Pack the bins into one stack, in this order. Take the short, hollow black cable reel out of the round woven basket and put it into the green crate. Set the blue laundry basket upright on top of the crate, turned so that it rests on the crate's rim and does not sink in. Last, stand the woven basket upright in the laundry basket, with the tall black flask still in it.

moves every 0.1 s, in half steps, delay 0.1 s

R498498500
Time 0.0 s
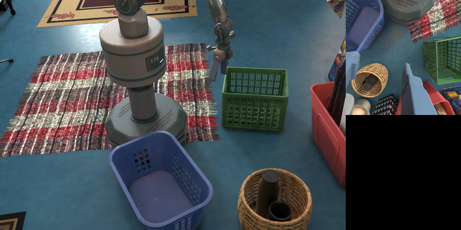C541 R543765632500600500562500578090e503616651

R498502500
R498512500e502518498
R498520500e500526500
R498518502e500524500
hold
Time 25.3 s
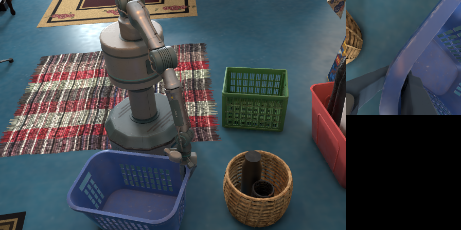C541 R485863542492597476401489490003e472716597

R503528525499496510500
R503526523499496510500
R503526523499496508500
R501524522497496508500
R503524523497496506500
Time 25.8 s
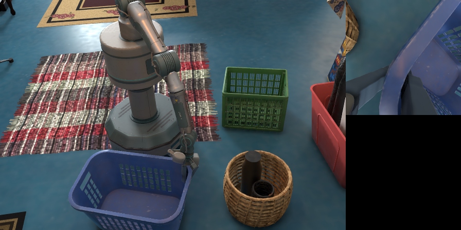C541 R486871547487596475402484487002e475724602

R504522521500496504500
R502520516500496496540
R499510508499498494540
R499506506499498494540
R500500502500500498534
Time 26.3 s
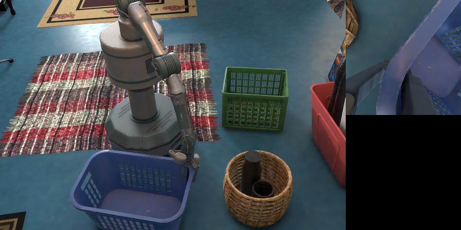C541 R487875549488596474403484484046e474728604

hold
hold
hold
hold
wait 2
R502474502498500500500
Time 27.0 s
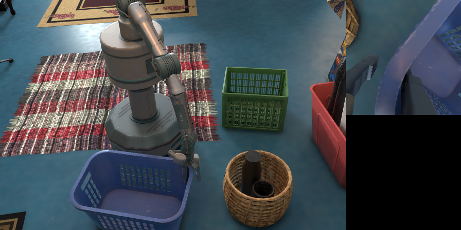C541 R487875549488596475402484484058e474728604

R502446502
R502414500
R500396502
R502384502
R507382505
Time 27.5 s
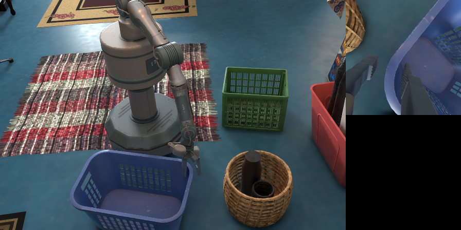C541 R488855549489596474402485484058e479704597

R529392508498506496500
R559410511493516491496
R593446515486526482500
R620478521483534476493
R633500530484536470500
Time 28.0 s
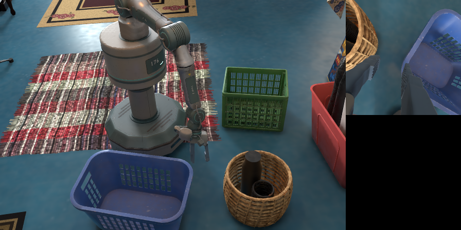C541 R506838552495594467400495501051e490688601

R635502534486536466500
R624504541490532467500
R610502542494526469497
R580502536497520475500
R551500524500514482500
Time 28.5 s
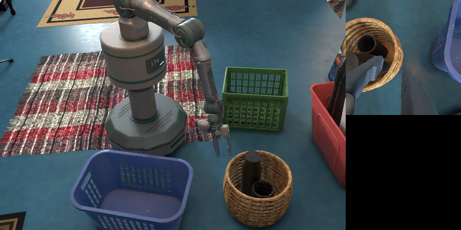C541 R535839561510591459406522526048e503692614

R525498513
hold
R500498500500500498500
R498498500
hold
